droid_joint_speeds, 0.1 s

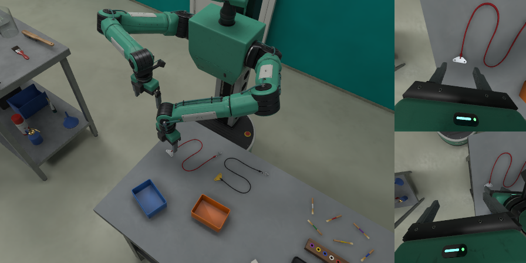R joints 110 25 -91 92 -72 97 -111, 574 -62 223, 0 0 -100, 0 100 0, 110. L joints 111 22 -116 89 110 -74 46, 626 87 72, -1 0 -100, 23 97 0, 66. Torso joints 497. Camera 1149 567 1099, -51 -33 -80, -57 82 3

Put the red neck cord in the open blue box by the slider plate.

[0.00, 0.00, 0.00, 0.00, 0.00, 0.00, 0.00, 0.00, -0.12, -0.02, -0.03, -0.05, -0.09, 0.07, -0.01, 0.40, 0.000]
